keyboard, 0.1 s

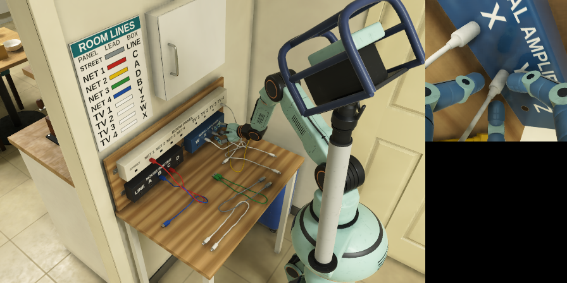R 20 1127 1395, -70 50 52, 31 -44 84, 26, tips 0 -22 147, 18 10 147, -18 11 147. Base. Camera 1200, 0 64 76, 100 1 0

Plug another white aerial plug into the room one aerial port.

> d2 r2 s2
